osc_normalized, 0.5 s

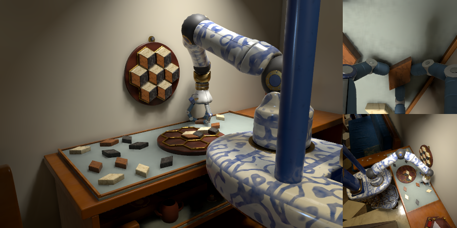R 582 -188 14, 0 1 -100, 99 -16 0, 38, tips 0 -28 132, 23 14 133, -23 14 132. Base. Camera -343 622 374, 79 -55 -25, -58 -82 -3

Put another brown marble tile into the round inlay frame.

[-0.026, 0.019, 0.167, 0.000, 0.001, -0.014, 0.67, 0.000, 0.000, 0.000, 0.007, -0.005, 0.003, 0.000, 0.000, 0.000, 0.000, 0.000, 0.000]
